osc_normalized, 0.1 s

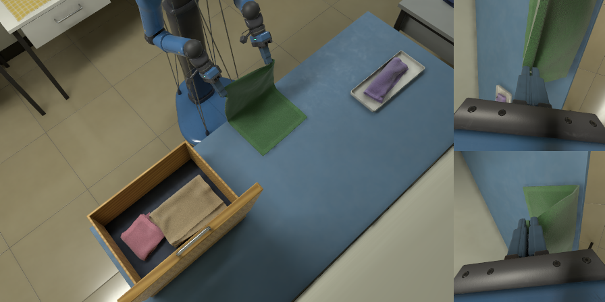R 430 -185 1063, 67 7 -74, -75 0 -67, 7. L 432 71 1063, 67 -14 -73, -74 0 -67, 3. Base. Camera 1214 -688 2425, -37 23 -90, 64 77 -7

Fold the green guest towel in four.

[-0.015, -0.003, -0.017, -0.007, 0.011, -0.001, 0.86, -0.016, 0.001, -0.018, -0.002, 0.021, 0.008, 1.00, 0.000, 0.000, 0.000]
